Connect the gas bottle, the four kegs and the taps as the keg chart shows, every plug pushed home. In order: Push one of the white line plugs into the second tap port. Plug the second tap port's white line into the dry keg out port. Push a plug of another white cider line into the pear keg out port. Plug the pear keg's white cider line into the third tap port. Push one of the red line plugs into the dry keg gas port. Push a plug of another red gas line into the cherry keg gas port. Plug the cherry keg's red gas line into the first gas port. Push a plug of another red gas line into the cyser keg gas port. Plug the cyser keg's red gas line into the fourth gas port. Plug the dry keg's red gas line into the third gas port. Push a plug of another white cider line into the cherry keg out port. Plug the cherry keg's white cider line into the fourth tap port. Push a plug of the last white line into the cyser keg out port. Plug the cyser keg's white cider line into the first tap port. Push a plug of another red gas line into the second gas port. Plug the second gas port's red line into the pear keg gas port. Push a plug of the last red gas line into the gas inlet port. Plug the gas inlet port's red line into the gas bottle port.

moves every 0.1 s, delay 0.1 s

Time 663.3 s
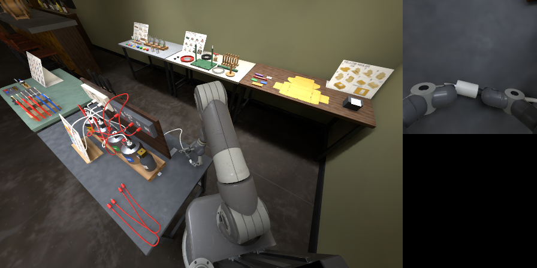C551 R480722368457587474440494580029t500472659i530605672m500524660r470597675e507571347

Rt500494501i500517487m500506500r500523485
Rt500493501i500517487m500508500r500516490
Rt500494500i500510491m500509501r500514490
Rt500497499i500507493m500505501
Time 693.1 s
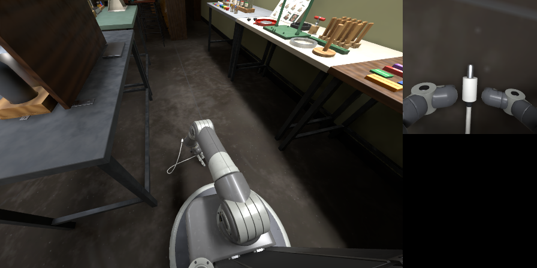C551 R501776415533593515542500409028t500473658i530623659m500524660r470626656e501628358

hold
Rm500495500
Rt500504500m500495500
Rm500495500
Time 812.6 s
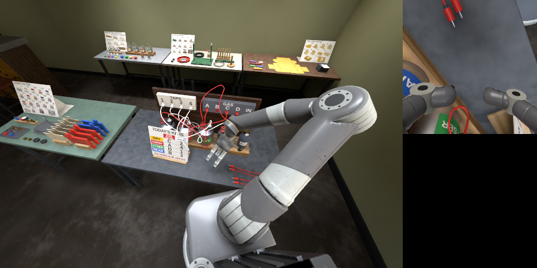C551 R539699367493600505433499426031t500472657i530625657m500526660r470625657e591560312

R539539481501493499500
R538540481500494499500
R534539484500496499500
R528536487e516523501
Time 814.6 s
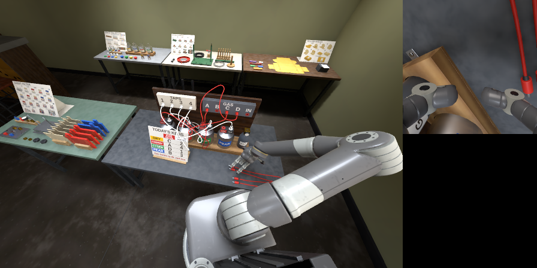C551 R580722376497592539433527431027t500474658i530625657m500524660r470625657e615583294

R509512511e515535485
R502515503
R500512500
R500508499
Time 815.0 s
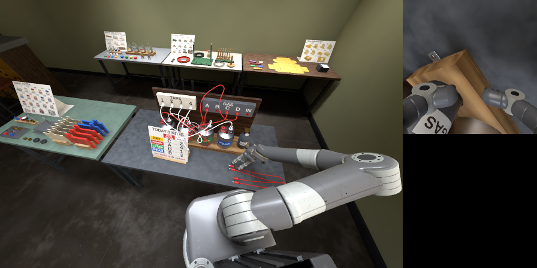C551 R585726383499587550430536438028t500473658i530625657m500525660r470625657e622598288

R500504498
R498502493
R496501484
R496495483
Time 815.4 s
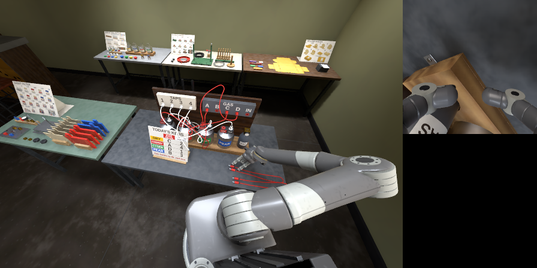C551 R585728381500587550430536438028t500473658i530625657m500525660r470625657e623599286

R499485492
R494484493497498500500
R484491481491496501500
R476497471487495501500
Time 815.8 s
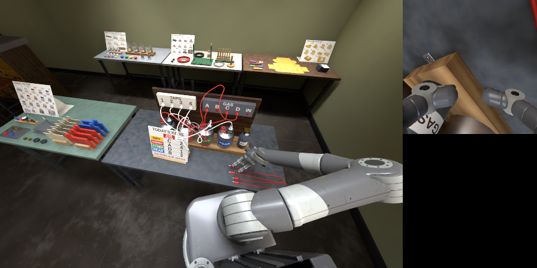C551 R583723376499587549431535437028t500473658i530625657m500525660r470625657e622593284

R474501467485495501500e476464531
R474504467484494502500e474469534
R474507467484494502500
R473510468484495502500
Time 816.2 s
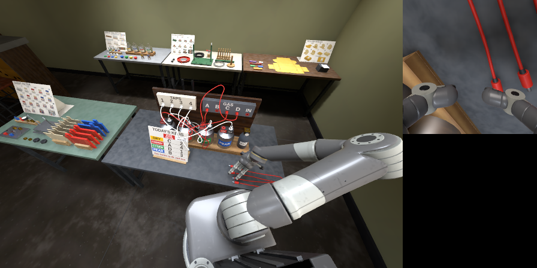C551 R572724362494595530436519426028t500473658i530625657m500525660r470625657e613578295

R473514468484495501500
R480512475488495501500
R490506487494497501500
hold
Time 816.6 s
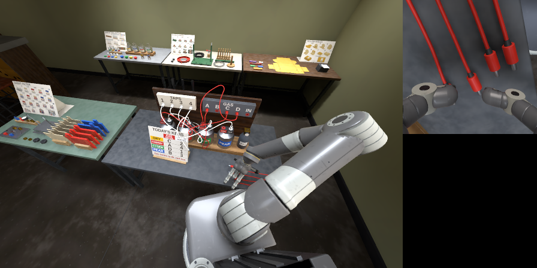C551 R562729348490599508442501419028t500473658i530625657m500525660r470625657e604574309

hold
hold
R498506502501501502500t500497500m500503500
R497512503503502505500e515519493
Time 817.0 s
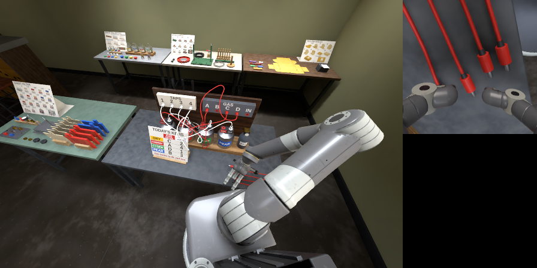C551 R561729347490599508442500419028t500473658i530625657m500525660r470625657e604574310

R497515504504502506500e518524490
R496515504503501505500e516523492
R495514505503501504500e512522496
R496514505e510520498
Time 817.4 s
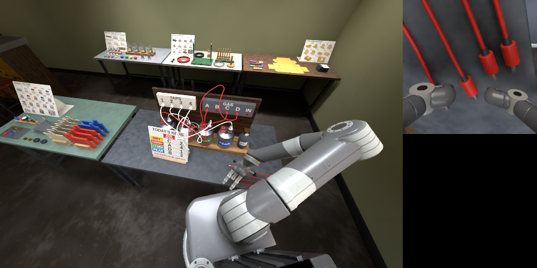C551 R559735349483598512440499420033t500471658i530625657m500528660r470625657e610583307

R497513503501500501500e507518500
R497511502e505515501
R498509501e504511501
R499506500
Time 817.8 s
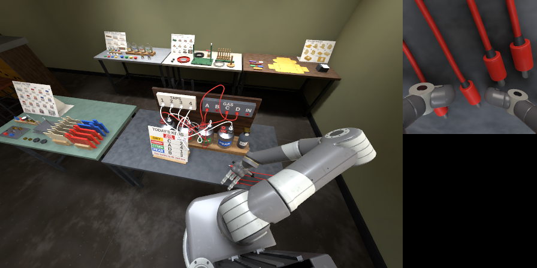C551 R558741351481597514440500420034t500471658i530625657m500528660r470625657e614592307

R500504499
Rt500506500m500495500
hold
hold
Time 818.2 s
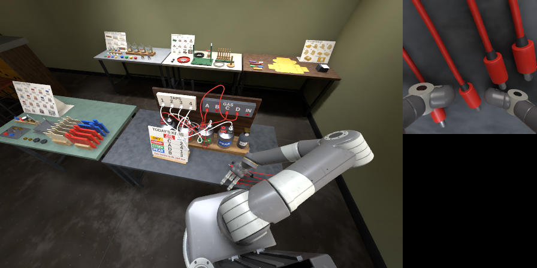C551 R558742351481597515440500420030t500472657i530625657m500525659r470625657e614593307

R500503500m500496501
Rm500496501
Rt500498501m500496501
R499503499m500496501
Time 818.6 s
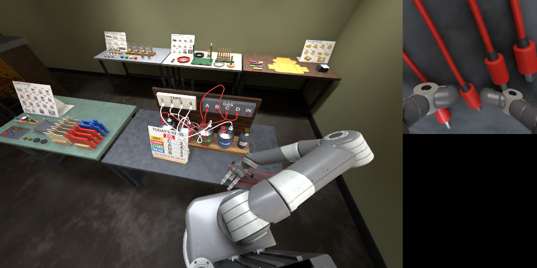C551 R558742351481597515440500420022t500476657i530625657m500520659r470625657e614593307

Rm500496501
Rm500496501
Rm500496501
Rt500503500m500496499
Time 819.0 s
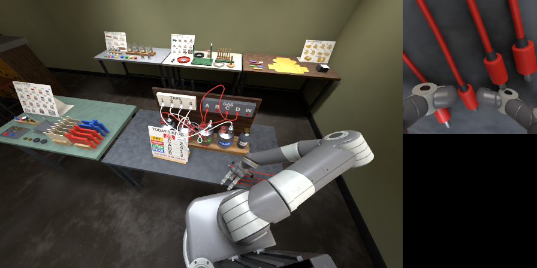C551 R558742351481597515440500420019t500474657i530625657m500516660r470625657e614593307

Rt500510497i500496503m500488494r500496503
Rt500515494i500493506m500481488r500493506
Rt500516493i500490508m500480487r500492507
Rt500515494i500492506m500480488r500492506
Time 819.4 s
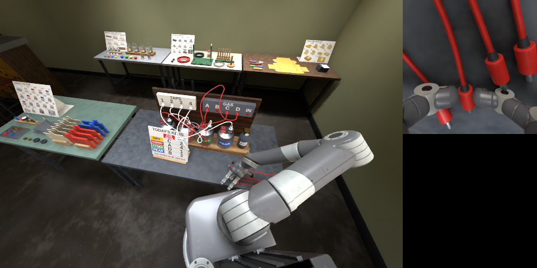C551 R558742351481597515440500420012t500478656i530617663m500513658r470620661e614593307

Ri500494504r500492506
Ri500497502r500492506
R500503500t500514494i500497502m500479488r500492505
hold
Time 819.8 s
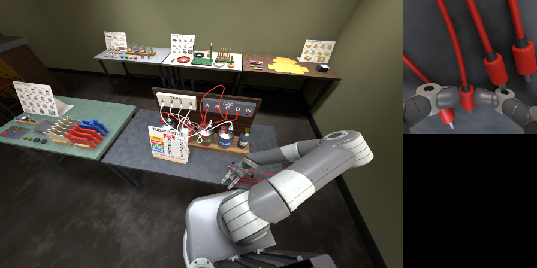C551 R558742351481597514440500420011t500479656i530610669m500513659r470612668e614593308

hold
Rt500515494m500478487r500493504
Rr500492505
R500501501
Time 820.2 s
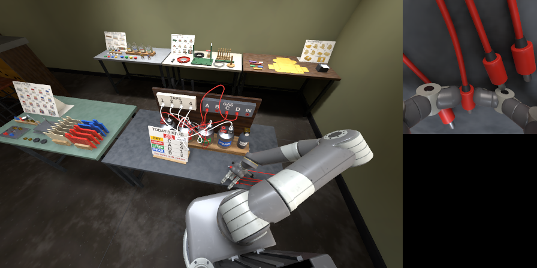C551 R558742351481597514440499420011t500479656i530610669m500513659r470609669e614592308

R500498501
R501493501
R501487501
R500481501
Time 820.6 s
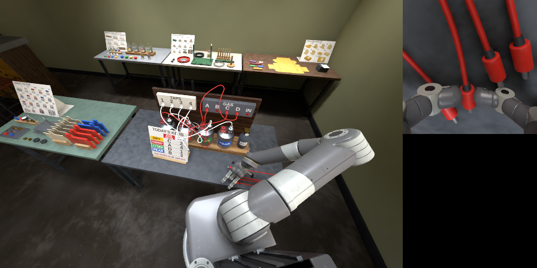C551 R558740351481597514440499420011t500479657i530607671m500513660r470603673e613590307

R499477501t500512494i500501499m500481489r500497501
R500477500t500508497i500501500m500486493r500496502e490475496
R500480500t500507497i500502499m500488494
R500487500i500503498r500497501
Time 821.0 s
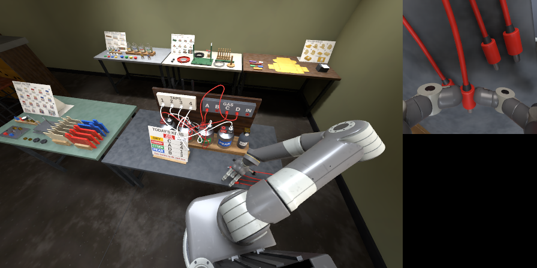C551 R558731351481597514440500420011t500479657i530604673m500514660r470599675e609580306

R499495500r500498500
hold
Rr500498501
hold
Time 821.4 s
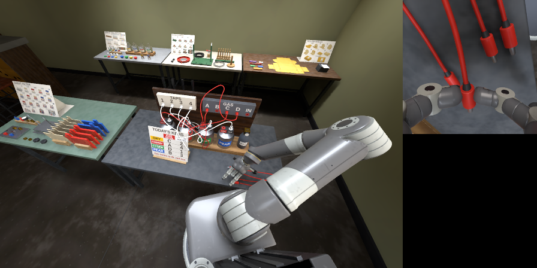C551 R557728351481597514440500420012t500479658i530607671m500514661r470596676e607576306

hold
R502490502499498497500
R505479506497495492500
R510472514496491486500t500508496i500499500m500486492e465465515
R514469521495487481500t500510495m500484491r500500499e461468517
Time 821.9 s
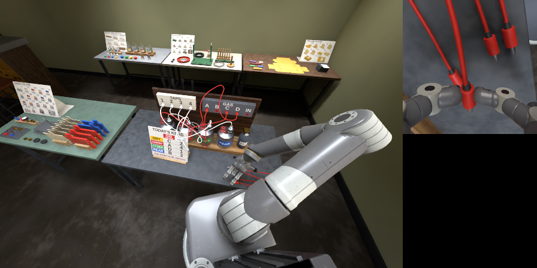C551 R559723352486598512443501418012t500479658i530607671m500514661r470594677e601570308

R516467526495485479500t500511494i500498501m500482489
R515467527495485478500t500513494i500496502m500480488
R513468528497486477500t500514493i500495503m500478486r500501500
R511468527498486476500t500515492m500476485
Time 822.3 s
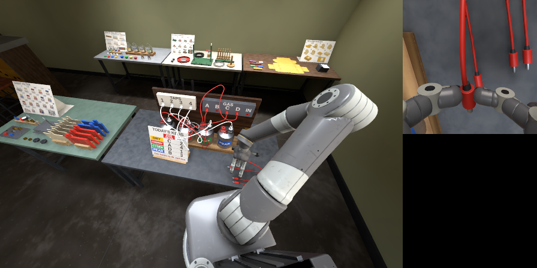C551 R566709362513599505463510408011t500479658i530604672m500514660r470594676e584556315

R508467527499486476500i500496502m500476484
R505467526500486475500i500498501e458489516
R503466525502486475500e460492514
R501466524502487475500i500499500e460494513
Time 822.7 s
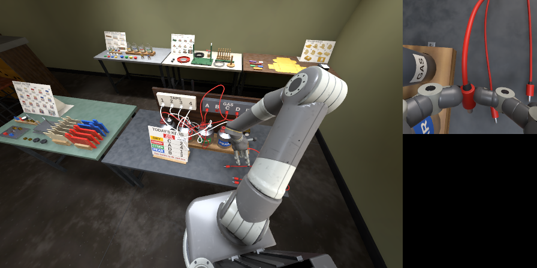C551 R571693375549587511492517402011t500480658i530599675m500514660r470595676e562548323

R500466524503488475500e461497514
R500468525505487475500e463501514
R502469526506488475500i500497501e465504515
R504469526507488475500e467508516
